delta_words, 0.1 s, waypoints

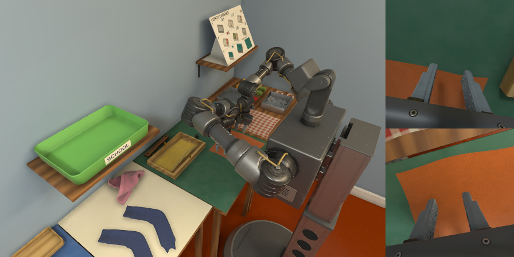R 283 922 1152, -3 100 2, 81 3 -58, 39. L 151 922 968, -3 100 1, -81 -3 58, 38. Base. Camera 991, 0 62 79, 100 1 0

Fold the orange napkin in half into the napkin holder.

R right 44 down 38 away 16 tipright 1 L right 43 down 38 away 17 tipright 1 B501500500
